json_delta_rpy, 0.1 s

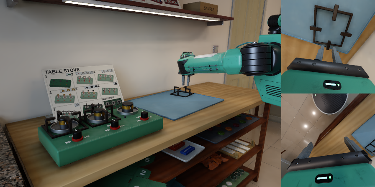R 341 -200 295, 0 0 -100, 28 96 0, 110. L 777 96 73, 0 1 -100, 85 52 0, 28. Base. Camera -522 961 381, 91 -35 -24, -36 -93 0

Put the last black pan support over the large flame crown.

{"left": {"position": {"x": 0.0, "y": 0.0, "z": -7.8}}}
